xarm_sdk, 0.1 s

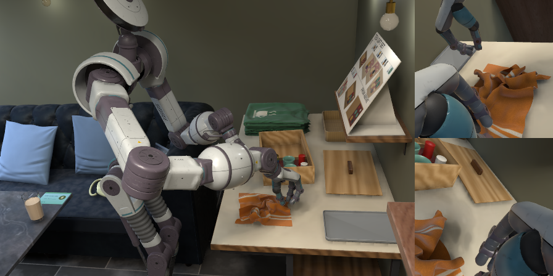R 645 -202 107, 0 -1 -100, 80 60 -1, 10, tips 22 42 153, 30 73 154, 6 73 154. L 459 -35 107, -1 0 -100, -84 54 0, 10, tips 22 -43 153, 30 -73 155, 6 -73 155. Base. Camera 677 -1515 1025, -21 87 -44, 98 18 -9
right.set_servo_cartesian([644.9, -202.2, 106.7, -179.6, 0.4, 126.9])
right.set_gripper_position(74)
right.move_thumb(21.7, 42.5, 152.9)
right.move_index(29.6, 72.9, 154.3)
right.move_middle(5.6, 73.5, 154.4)
left.set_servo_cartesian([458.5, -34.8, 106.8, 179.7, -0.5, -122.7])
left.set_gripper_position(72)
left.move_thumb(21.7, -42.8, 153.0)
left.move_index(29.8, -73.1, 154.6)
left.move_middle(5.9, -73.3, 154.8)
base.move(0.0, 0.0, 0.0)

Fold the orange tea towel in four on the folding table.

right.set_servo_cartesian([645.0, -202.3, 88.0, -179.6, 0.4, 126.9])
right.set_gripper_position(75)
right.move_thumb(21.7, 42.4, 152.8)
right.move_index(29.6, 73.2, 154.4)
right.move_middle(6.4, 73.4, 154.1)
left.set_servo_cartesian([458.8, -34.1, 88.0, 179.7, -0.5, -122.8])
left.set_gripper_position(67)
left.move_thumb(21.7, -42.9, 153.0)
left.move_index(29.8, -73.5, 154.8)
left.move_middle(5.4, -73.3, 154.6)
